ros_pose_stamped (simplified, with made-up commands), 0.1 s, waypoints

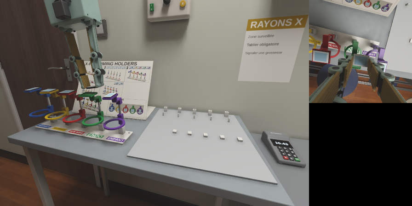R 511 -59 215, -1 -12 -99, 11 -99 12, 39. Camera 135 -400 284, 90 30 -31, 31 -95 -1
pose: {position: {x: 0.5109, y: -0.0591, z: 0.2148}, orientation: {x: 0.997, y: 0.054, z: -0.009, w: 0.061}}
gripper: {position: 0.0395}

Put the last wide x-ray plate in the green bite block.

pose: {position: {x: 0.5080, y: -0.0495, z: 0.2126}, orientation: {x: 0.997, y: 0.054, z: -0.014, w: 0.054}}
gripper: {position: 0.0307}
